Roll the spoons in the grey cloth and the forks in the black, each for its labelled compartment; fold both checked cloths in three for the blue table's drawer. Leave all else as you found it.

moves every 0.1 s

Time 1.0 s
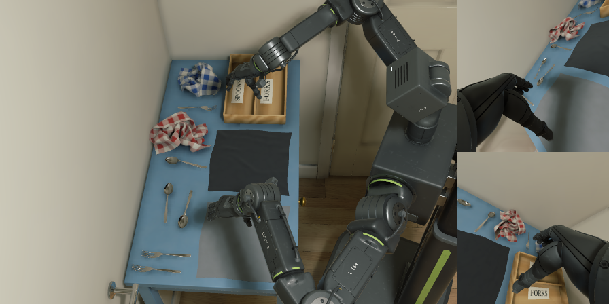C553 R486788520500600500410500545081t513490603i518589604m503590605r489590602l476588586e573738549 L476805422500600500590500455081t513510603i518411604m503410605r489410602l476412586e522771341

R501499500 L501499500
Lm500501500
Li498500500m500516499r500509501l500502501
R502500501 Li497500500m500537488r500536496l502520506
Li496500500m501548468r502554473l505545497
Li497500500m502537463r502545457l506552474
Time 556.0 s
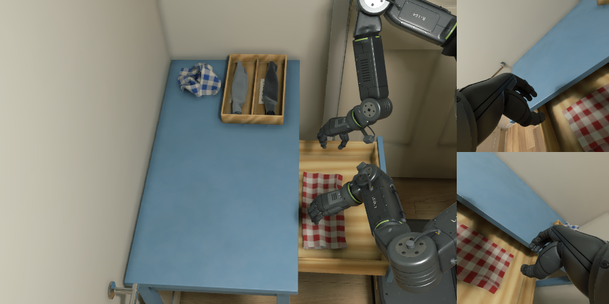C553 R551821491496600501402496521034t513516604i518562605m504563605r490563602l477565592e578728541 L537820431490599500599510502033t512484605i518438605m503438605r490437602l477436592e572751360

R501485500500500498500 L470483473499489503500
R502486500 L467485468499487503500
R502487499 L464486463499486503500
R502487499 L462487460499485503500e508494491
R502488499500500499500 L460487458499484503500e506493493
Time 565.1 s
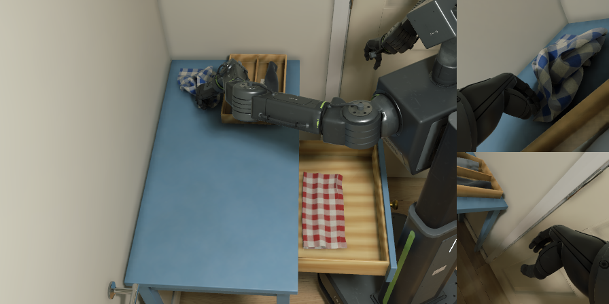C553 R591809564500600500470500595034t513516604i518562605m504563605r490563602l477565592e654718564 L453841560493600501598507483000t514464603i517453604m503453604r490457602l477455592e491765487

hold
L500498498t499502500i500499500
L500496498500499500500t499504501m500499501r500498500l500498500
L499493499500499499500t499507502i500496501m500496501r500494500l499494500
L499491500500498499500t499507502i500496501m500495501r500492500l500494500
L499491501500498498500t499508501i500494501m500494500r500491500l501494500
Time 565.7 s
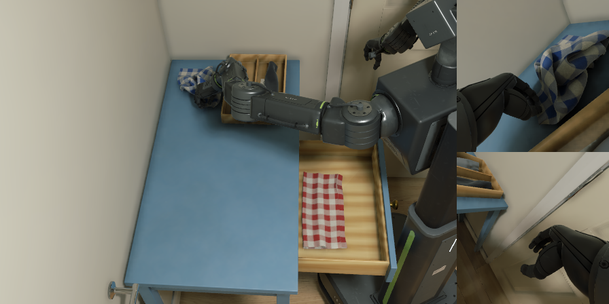C553 R591809564500600500470500595034t513516604i518562605m504563605r490563602l477565592e654718564 L452839559494600501599506484009t513471605i517450605m503449605r489451602l477450592e491764487

L499494501t500503500i500498500m500498500r500496500l500495500
L498496502500499499500t500505500i500495500m500495500r500494500l500494500
L497498501500499499500t500502500i500499500m500499500r500498500l500496500
L497499501t500505500i500495500m500495500r500495500l500494500
Lt500504500
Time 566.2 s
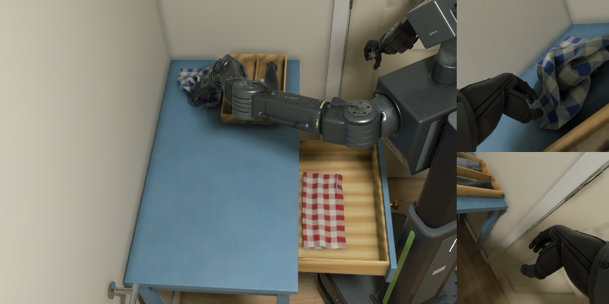C553 R591809564500600500470500595034t513516604i518562605m504563605r490563602l477565592e654718564 L451838560496600501599504486020t513477605i517445605m503444605r489444602l477442592e492764488

L499500500r500497500
L500502500
L501505499
L501507499
L501507499
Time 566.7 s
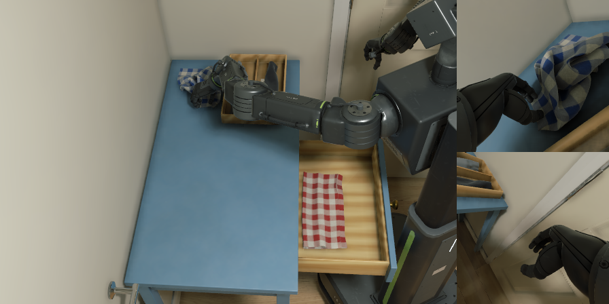C553 R591809564500600500470500595034t513516604i518562605m504563605r490563602l477565592e654718564 L450840560496600501599504486024t512479605i517442605m503442605r489442602l477440592e492765489

L501506499
hold
L501504499499500500500
hold
hold
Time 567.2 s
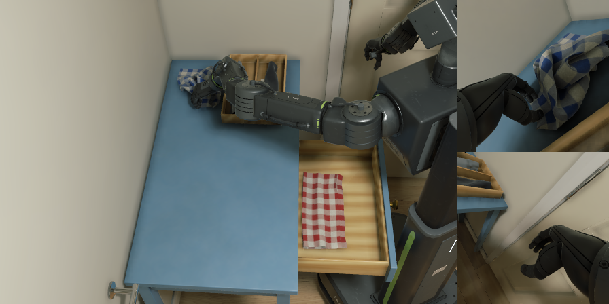C553 R592809564500600500470500595034t513516604i518562605m504563605r490563602l477565592e654718564 L450841561497600500599503486023t512478604i517442605m503442605r489442602l477440592e493766490

Lt501502500
L500503499
Lt501498500i500501500m500501500r500505500l500505500
Lt501492499i500504499m500503499r500506500l500506500
Lt502485497i500507498m500504499
Lt502482495i500508498m500504498
Lt501488497m500503499r500502500
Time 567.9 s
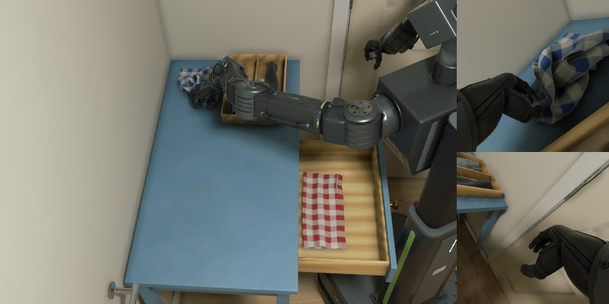C553 R591809564500600500470500595034t513516604i518562605m504563605r490563602l477565592e654718564 L450841561497600500599503486008t513467602i517448604m503446604r489447602l477446592e493766490

Lt501492497i500505499m500503499r500502500l500502500
Lt500496499i500504499m500503500r500503500l500503500
Lt500498500i500503500
Lt500500501i500502500r500502500
Lt500496499i500505499m500502500r500502500l500502500
Lt500497499m500502500r500502500
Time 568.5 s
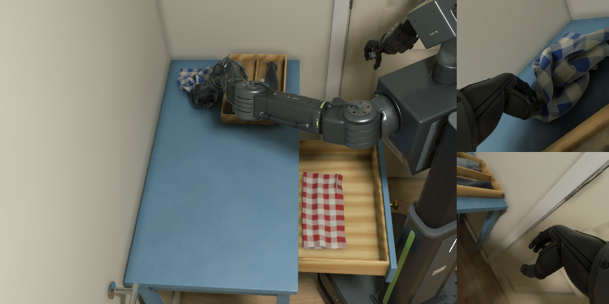C553 R591809564500600500470500595034t513516604i518562605m504563605r490563602l477565592e654718564 L450841560496600500599504486000t514462601i518451604m503450604r489452602l477450592e493766490

Lt500494498i500506499m500503500r500502500l500502500
hold
Lt500493497i499506498m500502499r500502500l500502500
Lt501494498i499506498m500502500r500502500l500502500
Lm500502500
hold
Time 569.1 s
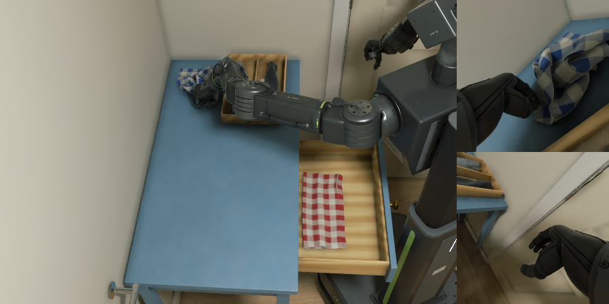C553 R591809564500600500470500595034t513516604i518562605m504563605r490563602l477565592e654718564 L450841561496600500599504486000t513459600i517453604m503454604r489455602l476453592e493766490

Lt502494498i500507498m500502500r500501500l500502500
Lr500502500
Lm500502499
Lt502493497i500508497m500503499l501501500
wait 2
Lr500501500
Ll500501500
L502498499
L502494497
L501487495501501501500e494489494
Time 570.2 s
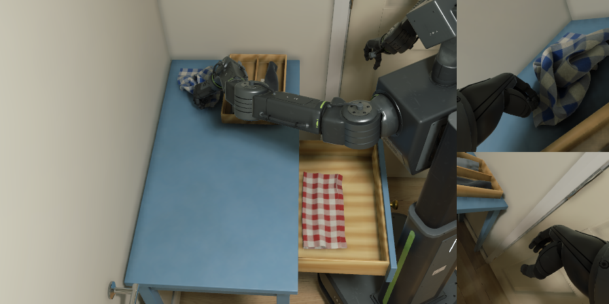C553 R591809564500600500470500595034t513516604i518562605m504563605r490563602l477565592e654718564 L450841560496600500599504486000t513458601i518453604m503455604r489458602l477456592e493766489

L500479493
L501472491500502502500
L501467489500502502500t500508504i499500501m500500501r500503500l500503500
L501462487500502502500t500506504i499502501m500503501r500501500
L500459486500502502500t500504503i499503500l500500499
